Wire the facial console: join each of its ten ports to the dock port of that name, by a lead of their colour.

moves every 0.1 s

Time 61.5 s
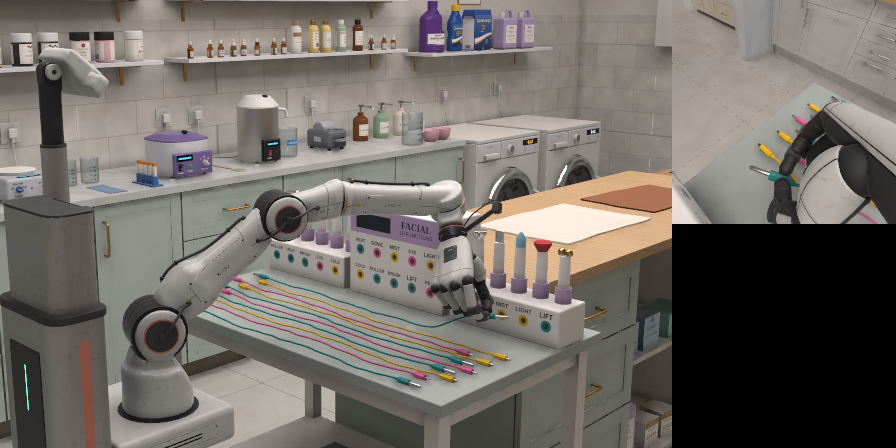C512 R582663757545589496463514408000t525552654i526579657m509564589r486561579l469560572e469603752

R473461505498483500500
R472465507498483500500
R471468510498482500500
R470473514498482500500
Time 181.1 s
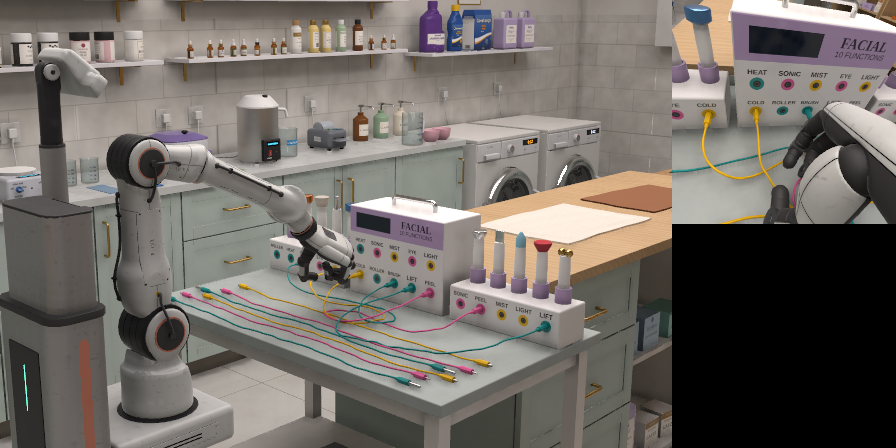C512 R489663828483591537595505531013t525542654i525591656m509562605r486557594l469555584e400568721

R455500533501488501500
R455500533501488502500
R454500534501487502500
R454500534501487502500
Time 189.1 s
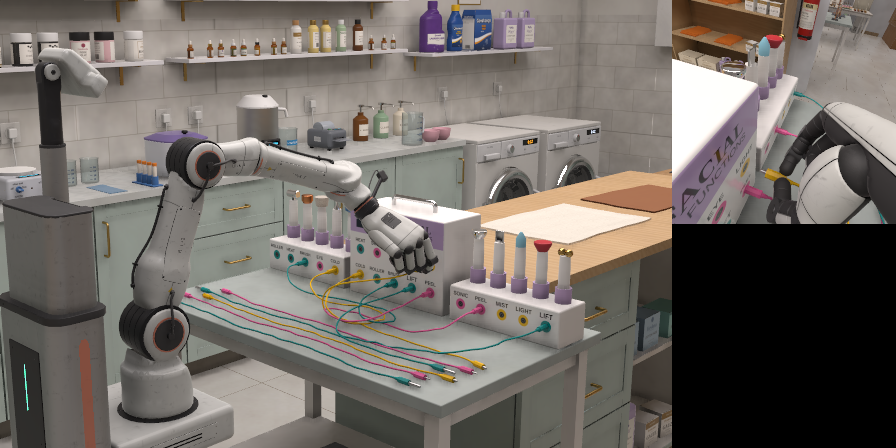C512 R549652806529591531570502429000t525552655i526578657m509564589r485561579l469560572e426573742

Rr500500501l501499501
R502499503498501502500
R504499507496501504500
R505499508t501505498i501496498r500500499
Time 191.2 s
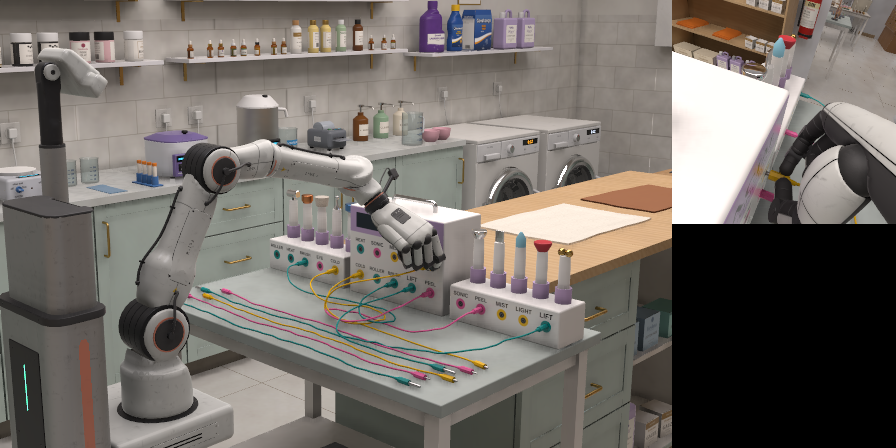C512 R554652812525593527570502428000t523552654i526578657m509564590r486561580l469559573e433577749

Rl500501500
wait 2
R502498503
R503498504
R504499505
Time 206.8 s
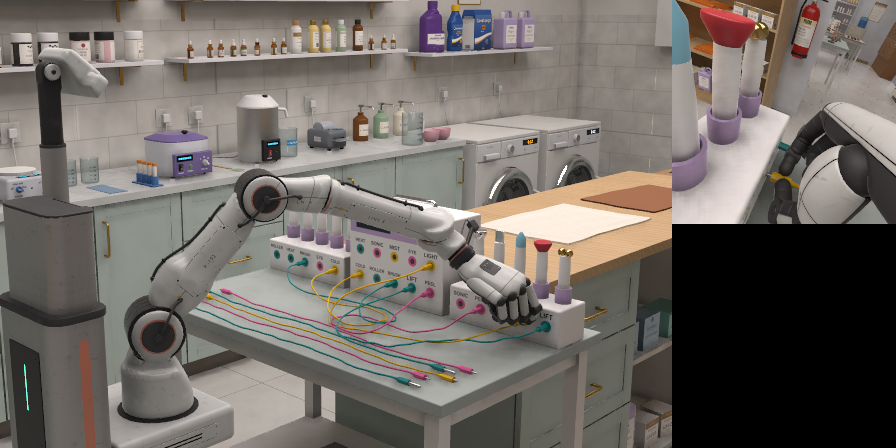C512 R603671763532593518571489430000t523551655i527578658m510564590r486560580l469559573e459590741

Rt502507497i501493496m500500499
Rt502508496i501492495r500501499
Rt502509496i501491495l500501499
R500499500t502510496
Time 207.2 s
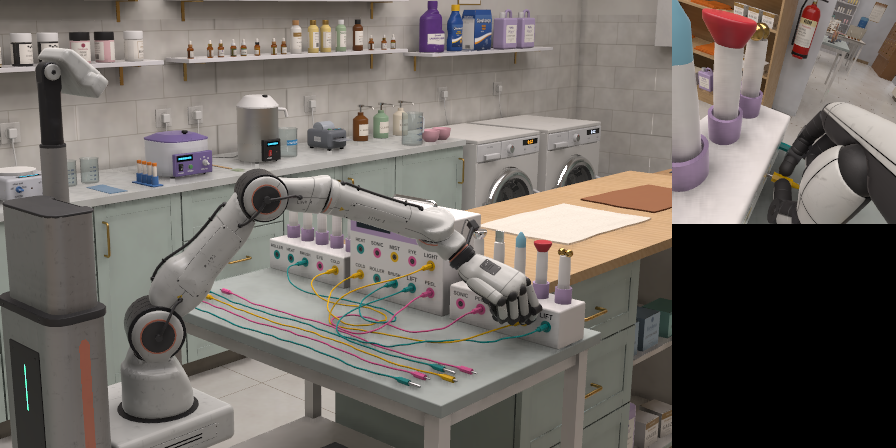C512 R603671763532593518571489431000t524551655i526578657m510564589r486561580l469559573e459590741

R500499501t503516493i503486492m500500501r499500501l501500500
R500499502t503520490i504482489r499500501
R501499503m500501500
R503499505i504481488r500500499
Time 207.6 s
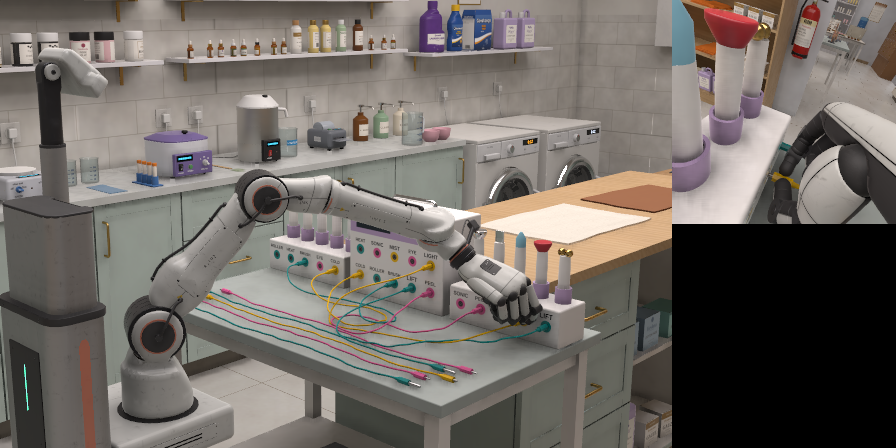C512 R603671763532593518571489430000t524552655i526578657m510564590r485561580l469559573e460590741

R503499505
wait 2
R500498503
R501498504t506522488i505479486
Ri505478486m500500499
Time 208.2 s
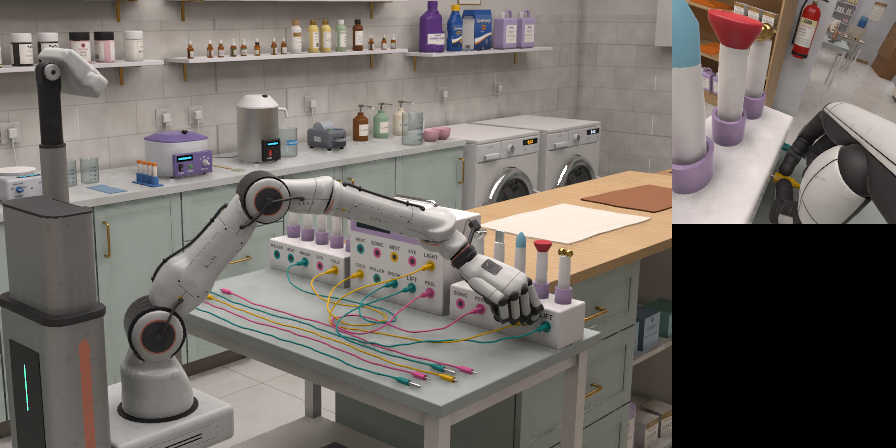C512 R604671764532593518571489430000t522552655i526578658m510564589r486561580l469559572e460591742

R502498505t506523488
hold
hold
hold
R500498502t505517491i504483489
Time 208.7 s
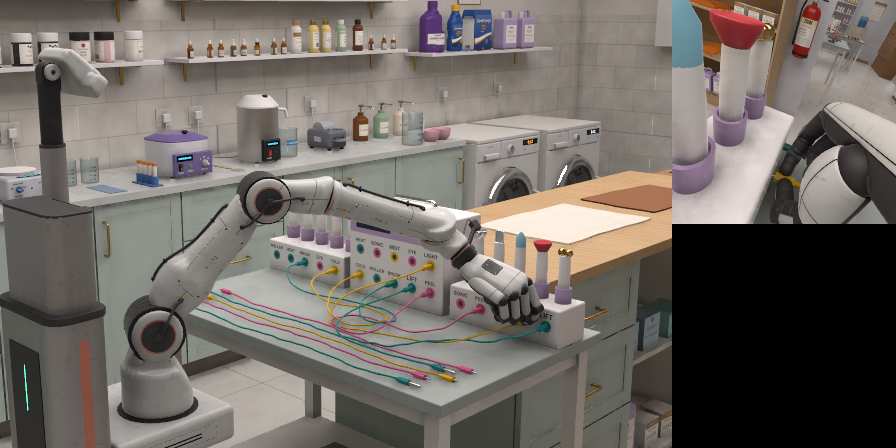C512 R604671764532593518571489430000t522553655i526578658m510564589r486561580l469559572e461591742

R498498500t502506498i501494497l500501500
Rt500499500i500501500l500500501
Rt500498500l500499500
Rt500498500i500502500l501500500
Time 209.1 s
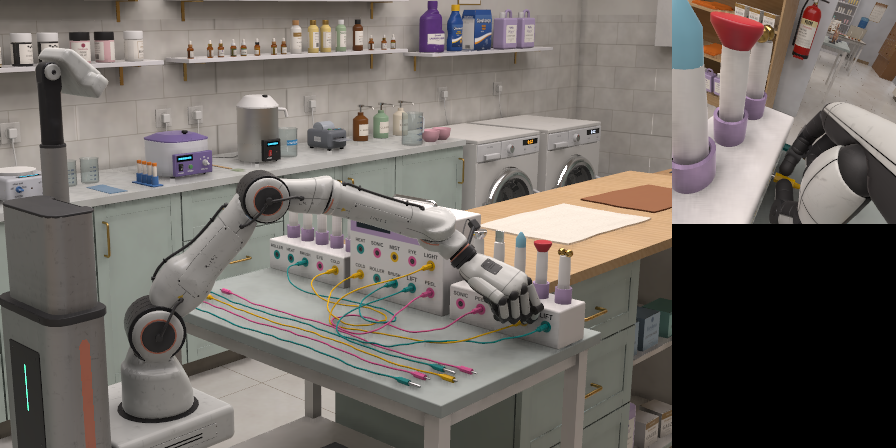C512 R604671764532593518571489431000t522552655i526579658m510564589r486561580l468559573e460591742

R497499498t500497500i500503500
R491499492t500495500i499507500m500499503r500499502l501499502
R485500487t503505500i501495499m499497517r500496514l501496512
R485500487i501493499m499498516
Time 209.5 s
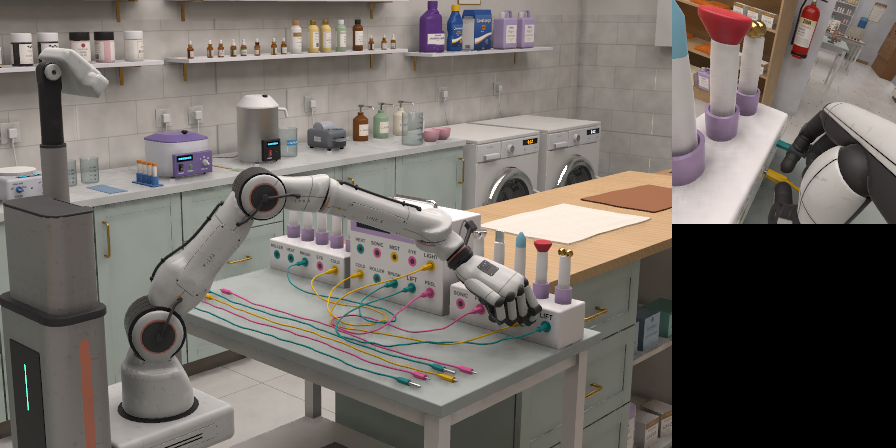C512 R601671762532593518571489431002t523549655i526583658m509562595r486558584l469557577e457588740

R489500490t502507500
R494500494t500505499i500495499
R497499498i500500499
Rt500504500i500501500
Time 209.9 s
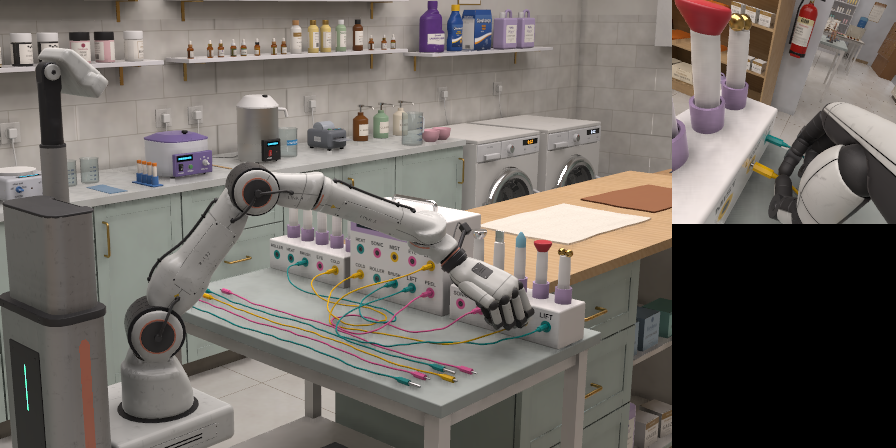C512 R598672759532593518571489431000t525556655i526576657m509562605r486557593l469555584e455586739

Rt500504500
Rt500504500
Rt500505499
R501498502t500502499i500497499
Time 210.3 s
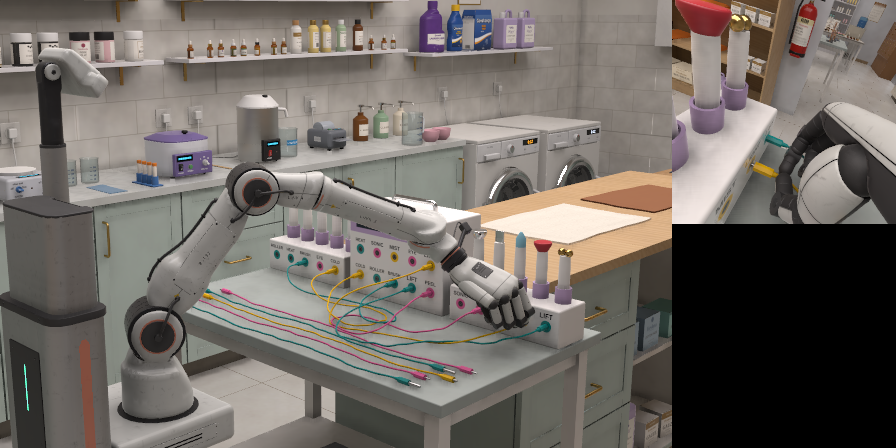C512 R598671759532593518571489431000t525559656i526578657m509562605r486557593l469555584e455586739

R503497504t501504497i501494497m500500497r500501498l501500498
R504497506t501508495i501491495m500499495r500500496l501501496
R504498507t501506496i501493496r500500496
R505498508t501507497i501493497m500500495r500500496l501501496
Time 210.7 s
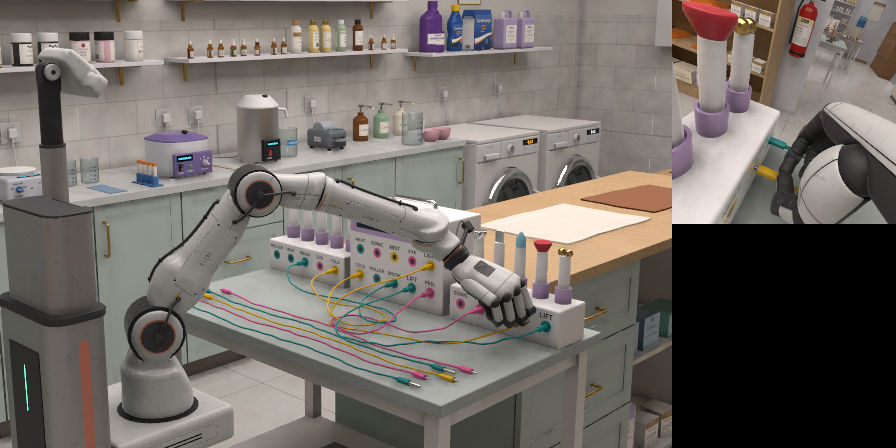C512 R599671760532593518571489430000t524560654i526576656m509562602r486557590l470556581e457587740

R506499510t501507497i501492497m500500495r500501496l501501497
Rt501508496i501492496m500500496r500501496l501501497
Ri502491496m500500496r500501496l500501497
Rm500500496r500501496l500501497
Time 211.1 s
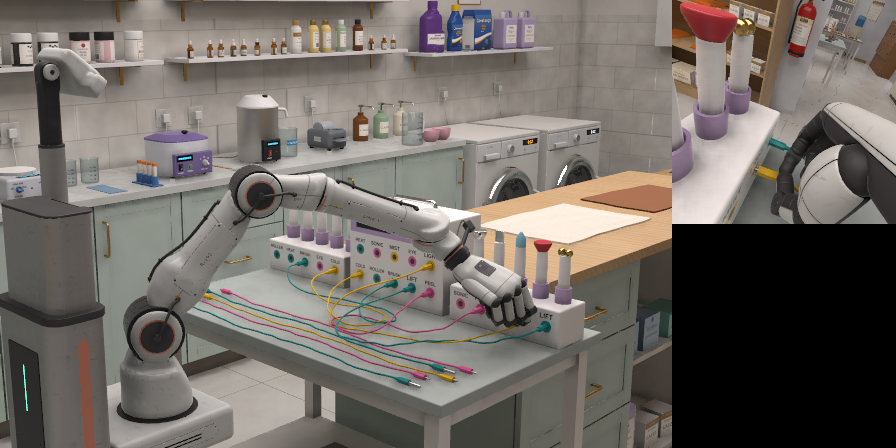C512 R599671760532593518570490430000t524560654i526577656m509562595r486558585l470558577e457588740

Rm500500496r500501496l500501497
R504499509m500501496r500501497l500501497
R500499505r499502497
R496499500m500502498
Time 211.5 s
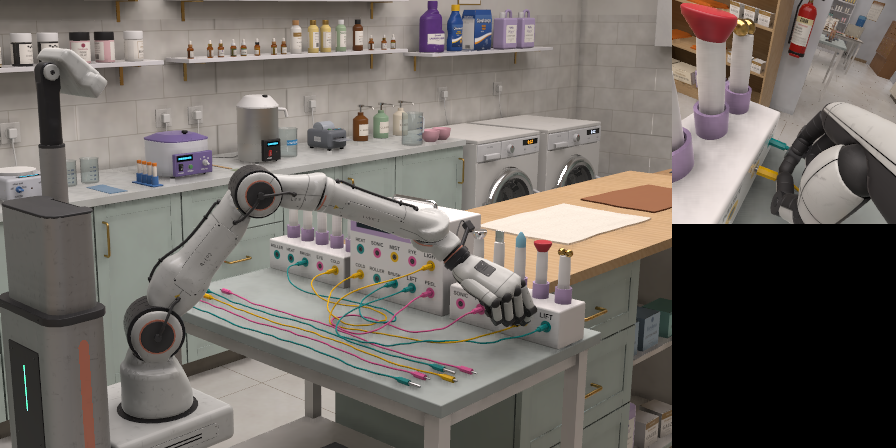C512 R599671760532593518571489430000t524560654i527576656m509563590r486559581l469559573e457587740

R496499499500499500500r499502499
hold
R499500500r500501499
R500500502
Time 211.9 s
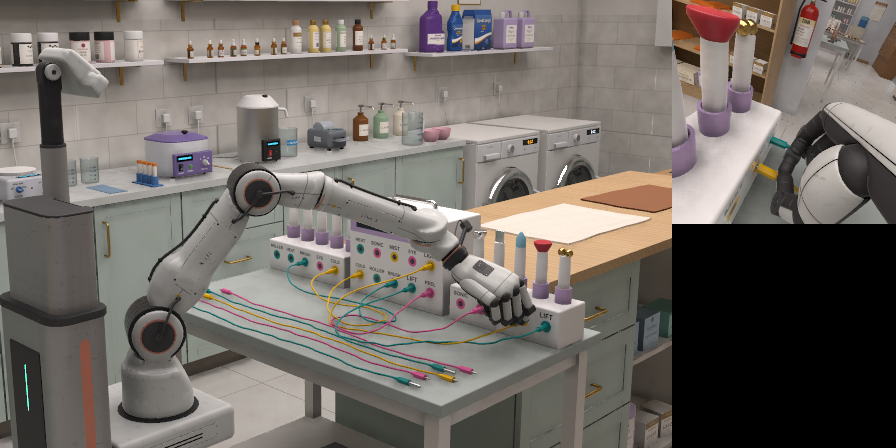C512 R599671761532593519571489431000t524560654i527576657m509564589r485561580l469559573e456587740

R500499503
R501497504
R502498504
R503500505t501504498i500495498m500501497r500501497l500501498
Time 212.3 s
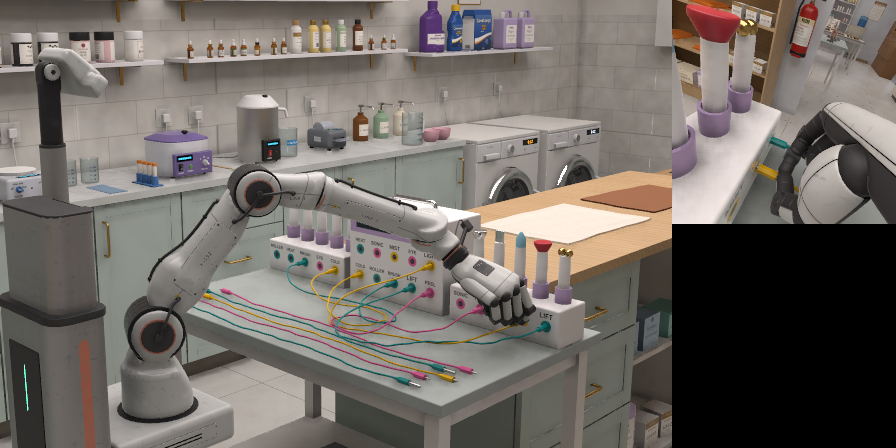C512 R599671761532593518571490430000t524560654i527576657m509564589r486561579l469559572e456587740

R503499506t500501499i500499499m500500499r500501499l500501499
R503498506t500501499m500499503r500499502l501499502
R504499507t501503499i501497499m500498507r500498506l501498505
R504500506t501506497i501494497
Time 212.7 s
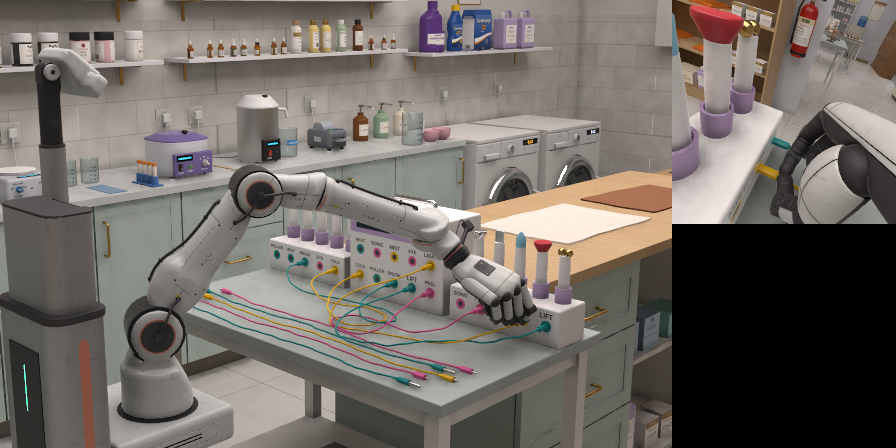C512 R599671762532593518571490430000t524559654i526577656m509563591r486560581l469558574e457588740

R504500507t501505498i501495499m500500502r500500502
Rt501504499i501496499m500500501r500500501
Rm500500502r500499502l501499502
Rm500500503
R503500506
R500500502t501499500i500501500m500500503r500499502l501500502
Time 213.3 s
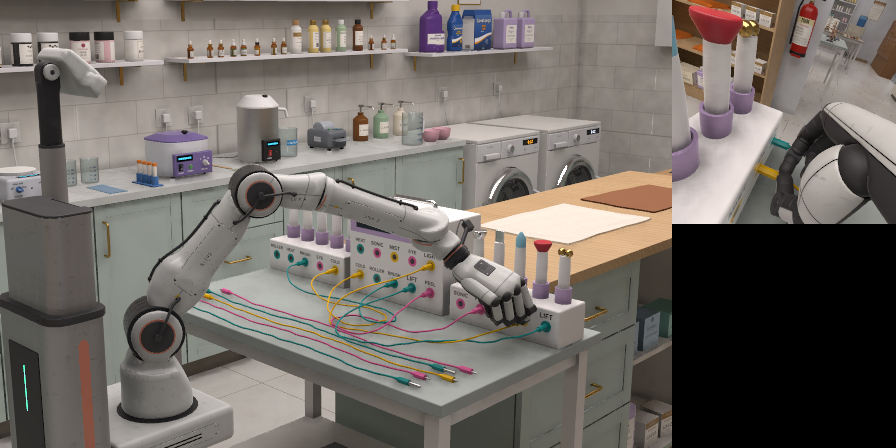C512 R599671761532593519571490430000t524560654i526577656m509562596r486559586l470557578e457588740

R498501498t500489500i499508500m500498505r500498504l501498504
R497501496t500483502i498514501m500498506r500497505l501497504
R496499495t500486501i498514501m500499505r500498504l500498504
R494490494i499507500r500500503l500500502
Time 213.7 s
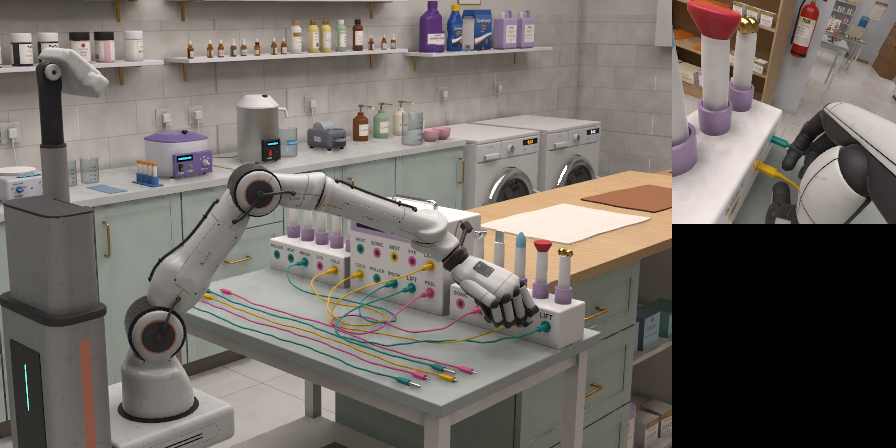C512 R599671761532593519571489431009t524545655i525590657m509560603r486556591l470554582e456587740

R491482492500501500500m499501502l500501502
R487478488500505500500m499501502r500501502
R484480486499510500500
R484486487499515500500m500501501
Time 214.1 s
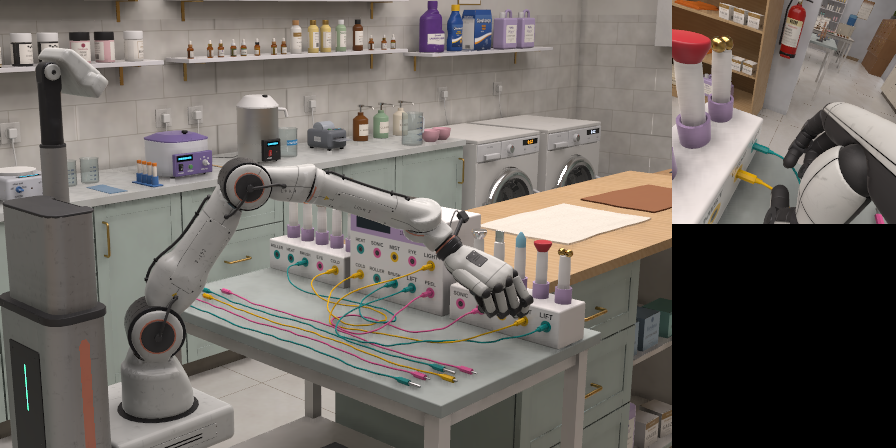C512 R594663756534593516566489425013t525542655i525592656m508561605r486557593l470555584e451583738

R485493488499517499500i500499500
R487497488499518499500
R487498489499519499500
R488500490499519500500
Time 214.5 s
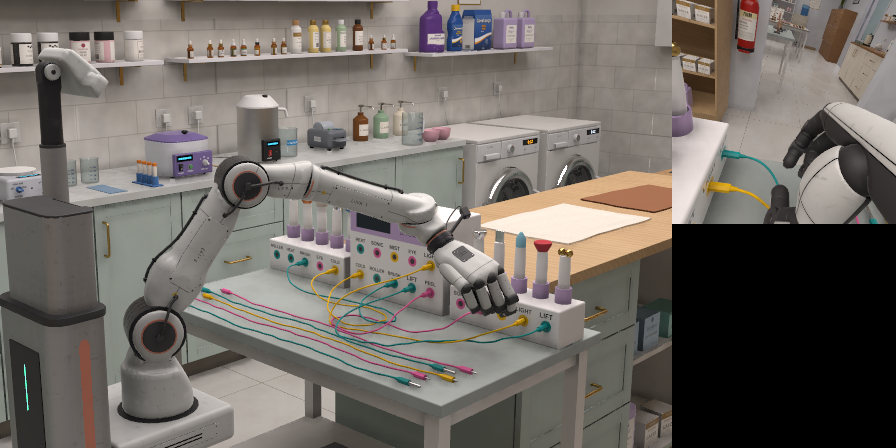C512 R588661750538592506544488411013t525542655i525592656m509562605r486557594l470555584e450583740

R488501490499519500500
R488501490499519499500
R488501489499519499500
R488501489499519500500
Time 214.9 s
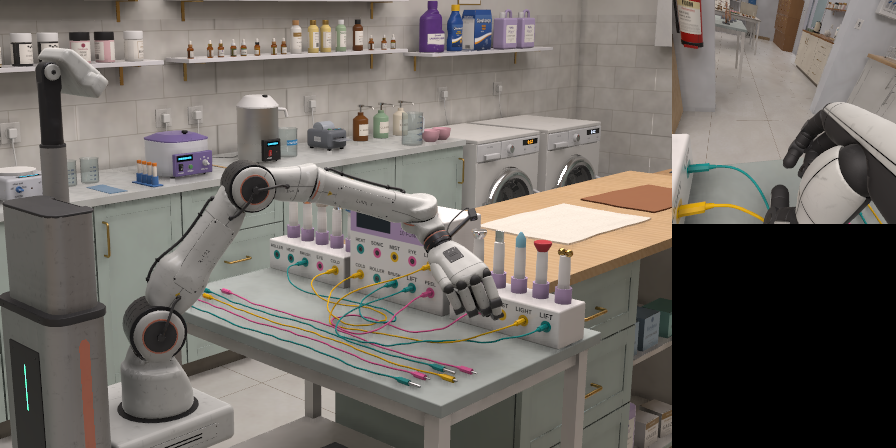C512 R584661746540592496521486403013t525542655i525592656m509562605r486557594l470555584e453586743

R489501489499519500500
R489501490499519500500
R489501490499519499500
R489501489499519499500
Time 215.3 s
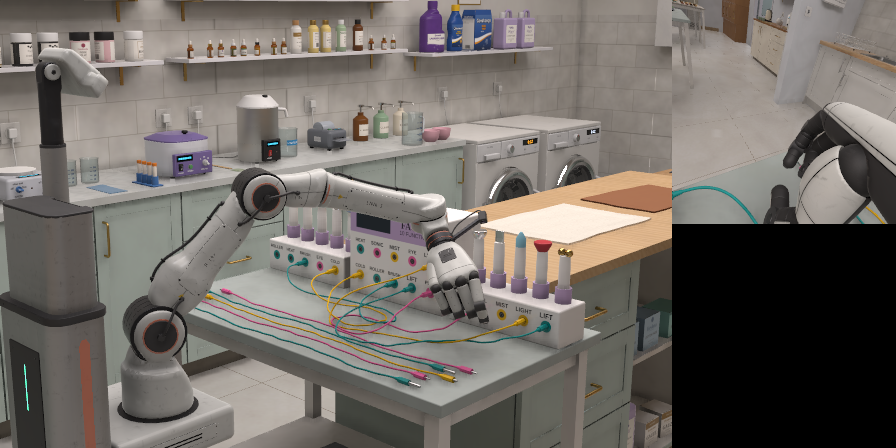C512 R579662740537591483489486402013t525542655i525592656m509562605r486557594l470555584e459591746

R489501489499519500500
R489501489499519500500
R489502489499518499500
R489502489499518499500
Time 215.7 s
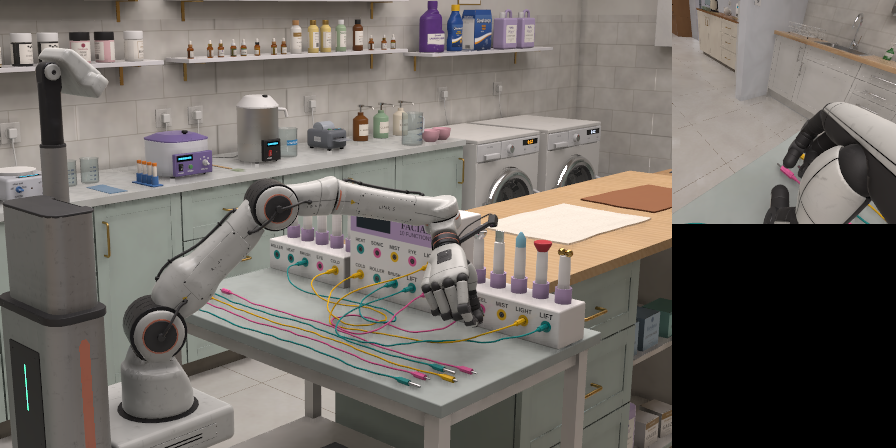C512 R574662735532591472463485408013t525542655i525592656m509562605r486557594l470555584e465597748

R490503489499518500500
R491505489499518500500
R492507488499517500500
R494511488499515499500
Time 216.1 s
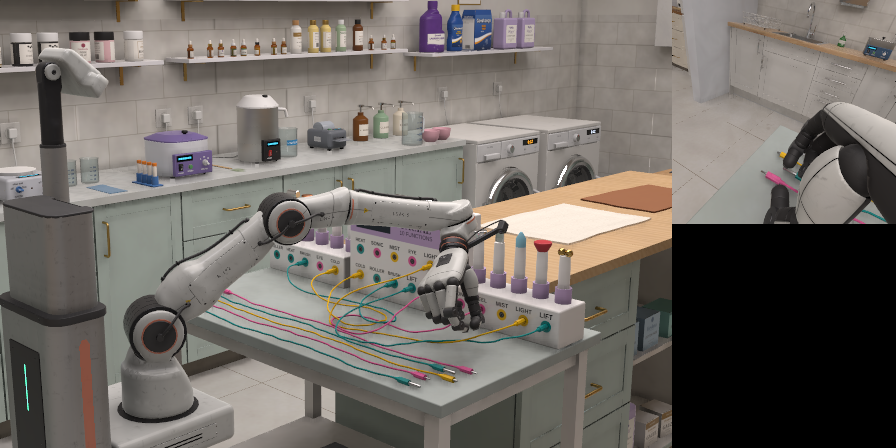C512 R570664731526590465443485419013t525542655i525592656m509562605r486557594l470555584e472605748

R496515488499513499500
R499517489499509500500
R502515492
R501509496500501500500
